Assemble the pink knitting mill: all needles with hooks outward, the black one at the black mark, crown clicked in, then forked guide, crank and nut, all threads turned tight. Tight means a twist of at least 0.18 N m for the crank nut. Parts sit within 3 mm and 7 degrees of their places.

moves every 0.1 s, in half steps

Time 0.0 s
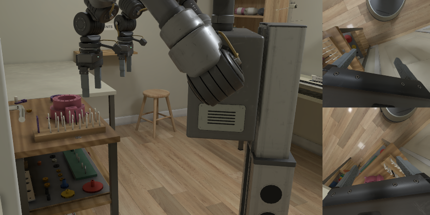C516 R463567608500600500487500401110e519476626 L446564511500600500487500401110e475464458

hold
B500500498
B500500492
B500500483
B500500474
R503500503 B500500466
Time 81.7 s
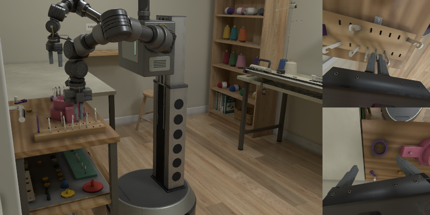C516 R349578720500600500566500425110e363490778 L415612582500600500590500544004e461513554

hold
L500496500
L500482500
L500460500500498500500
L501430502500486500500
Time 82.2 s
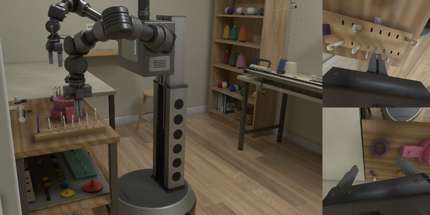C516 R349578720500600500566500425110e363490778 L415607581500600500589500546003e462510554

L497406505500470500500
L486402517500448500500
L475414533500432500500e484446530
L460440552499424498500
L448466567499424498500
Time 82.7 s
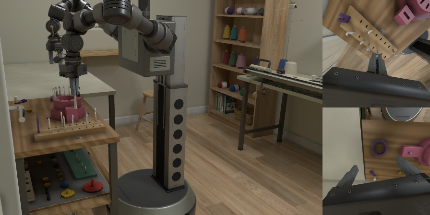C516 R350578720500600500566500425110e363490778 L409586590500600500553500585003e461497560

L442486577502422499500
L440496577503422501500e432486557
L440502577501422502500e430486564
L442500577498422501500e432496563
L443500579500422500500
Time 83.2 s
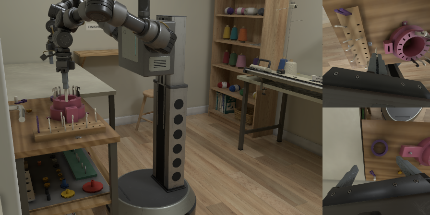C516 R349578720500600500566500425110e363490778 L394585610500600500486501599003e442495575

L440500577500422500500
L440500577501422502500e442500575
L442500577501424502500e447496577
L446502574501436502500
L451506566500452500500
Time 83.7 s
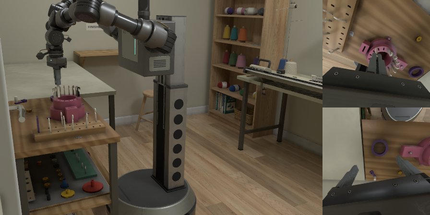C516 R349578721500600500566500425110e363490778 L379586630500600500430500571003e428497593

L464514547500474500500
L479518527
L492512509
hold
hold
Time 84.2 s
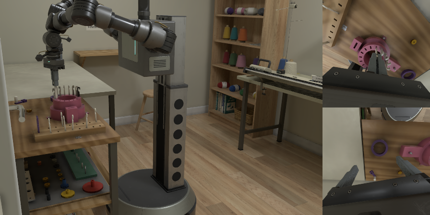C516 R349578720500600500566500425110e363490778 L375588635500600500425500566003e423500600

L501500502
hold
L500500500
hold
hold
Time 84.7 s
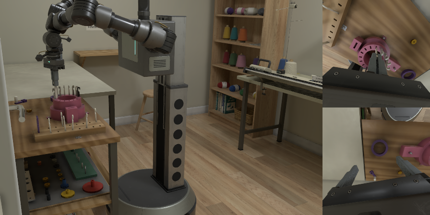C516 R349578721500600500566500425110e363490778 L375588635500600500425500566003e423500600

hold
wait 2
L501506497
L501514497
L499520498
L500522500
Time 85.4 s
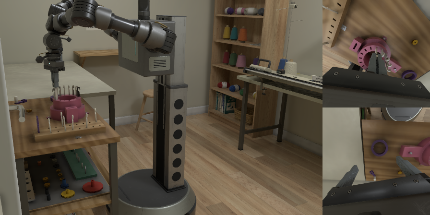C516 R349578720500600500566500425110e363490778 L375590635500600500425500566003e422502600

L500532500
L500540500
L500534500
L500522500
L500510500
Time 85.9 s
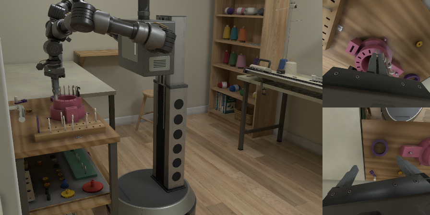C516 R349578720500600500566500425110e363490778 L375599635500600500425500566003e420507600

L500504500500498500510
L500500500500498500507
L500500500500500500500
hold
L502496499
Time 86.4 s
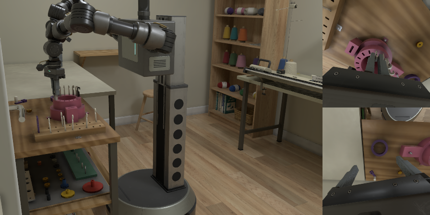C516 R349578720500600500566500425110e363490778 L375599635500600500425500566010e420508600

L502480499
L503464495500498500500
L514452471500486500500
L528454441500472500510e540466448
L541476410500454500500e552468431
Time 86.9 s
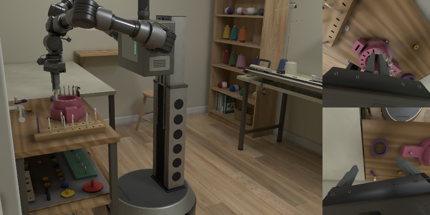C516 R349578721500600500566500425110e363490778 L377591629500600500419500558010e425502594

L550502392500440500500e558484419
L554516385500434500500e560506412
L552520385500434500500e564518411
L553520387500436500500e565522419
L553520387499436498500e567522427
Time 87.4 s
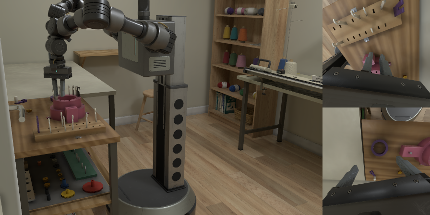C516 R349578720500600500566500425110e363490778 L390593600499600500400499505020e441503572

L551522388499434498500e567524433
L549526395500438500500e565526440
L539536417500450500500
L528548441500466500500
L513556469500482500500
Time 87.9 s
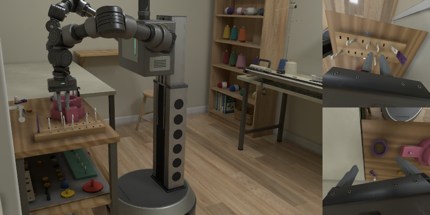C516 R350578720500600500566500425110e363490778 L401602576500600500409500458020e455511558

L503556491
L500546500
L500532500
L500516500
hold
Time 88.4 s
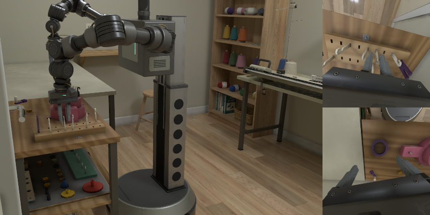C516 R349578720500600500566500425110e363490778 L402612575500600500410500456020e455518557

hold
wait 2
L501500502
L499500503
hold
hold
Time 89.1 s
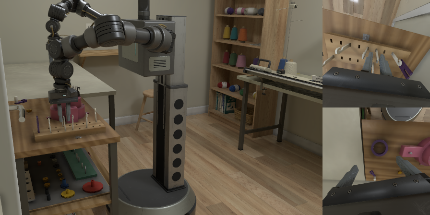C516 R349578720500600500566500425110e363490778 L401612575500600500410500456020e454518557

hold
L502500499500500500480
hold
hold
hold
L500490500
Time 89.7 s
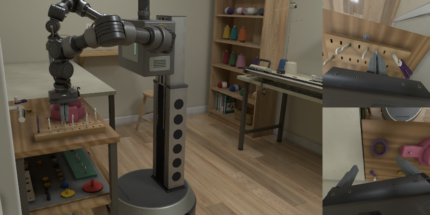C516 R349578720500600500566500425110e363490778 L402612575500600500410500456003e454518557

L500472500
L499444503500508500500
L499412504500520500500e511440509
L501398516499538498500e509428516
L499402536499560498500e503426524
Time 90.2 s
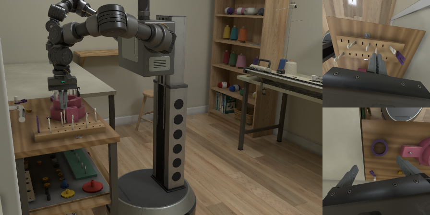C516 R349578720500600500566500425110e363490778 L402596576500600500405500469003e457507558

L496428562500574500500e491440530
L497458583500578500500
L497482597500576500500
L494494602500576500500
L493498605500578500500
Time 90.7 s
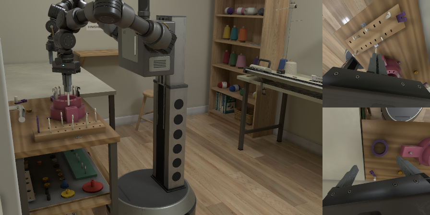C516 R349578720500600500566500425110e363490778 L401585598500600500407500536003e451496567

L496500606500578500500
L496500606502576499500e452482555
L497500604502576499500
L495500604500578500500
L495500604500576500500
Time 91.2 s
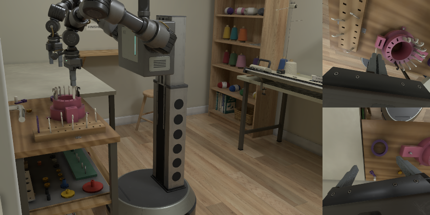C516 R349578720500600500566500425110e363490778 L400585625500600500453500588003e438492582

L496502602500568500500
L498504593502554499500
L497510572502536499500
L498516547
L498516521500504500500
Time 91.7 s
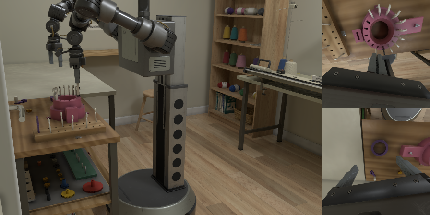C516 R349578721500600500566500425110e363490778 L399587646500600500493500600003e428493597

L500508506
hold
hold
hold
L500506500e500498500
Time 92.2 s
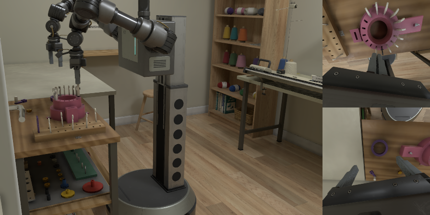C516 R349578720500600500566500425110e363490778 L399588647500600500494500600003e427493598

L500514500e497504503
L500520500e494510502
L500524500
L500532500
L500538500
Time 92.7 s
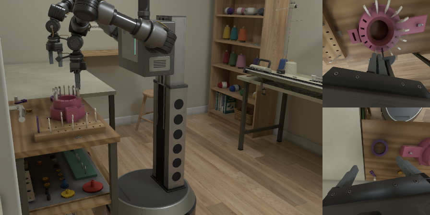C516 R349578721500600500566500425110e363490778 L399593647500600500494500600003e425496599

L500534500
L500524500
hold
L502502499500500500510
L502500499500500500507
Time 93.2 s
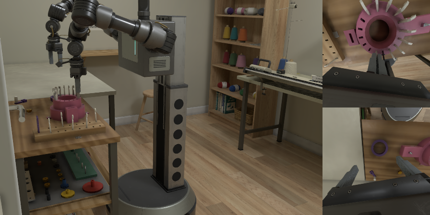C516 R349578720500600500566500425110e363490778 L399599647500600500494500600003e423500599

hold
hold
L500496500
L500480500
L505462494500502500500
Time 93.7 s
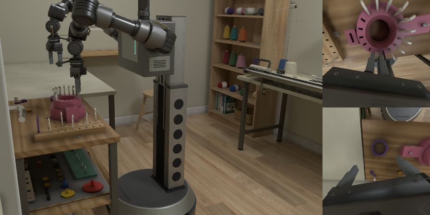C516 R349578720500600500566500425110e363490778 L399598647500600500494500600010e424499599

L521454473501518502500
L540458446500538500510
L557482421500558500500
L566508408500572500500e561490420
L568522403500578500500e564502417
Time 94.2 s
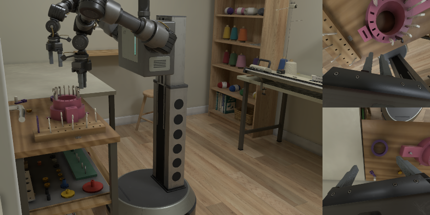C516 R349578720500600500566500425110e363490778 L409591632499600500531500595020e436493584

L569524405499580498500e567510418
L567526408499580498500e571518419
L566530410500578500500
L556540426500564500500
L541548445499548498500
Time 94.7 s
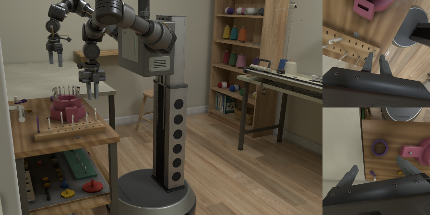C516 R350578720500600500566500425110e363490778 L426599609499600501584500555020e454499564

L520556471499526498500
L505558490
L500548500498502501500
L500532500
L500516500
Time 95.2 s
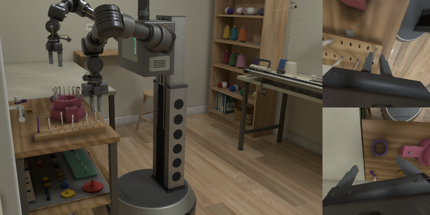C516 R349578721500600500566500425110e363490778 L429612605500600500590500544020e453510560

hold
hold
hold
L500500500500500500480
hold
hold
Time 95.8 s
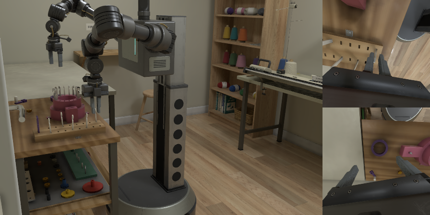C516 R349578720500600500566500425110e363490778 L428612605500600500590500544007e453510560

hold
hold
hold
L500490500
L500474500e508472504
L499444503500494500500e515450508
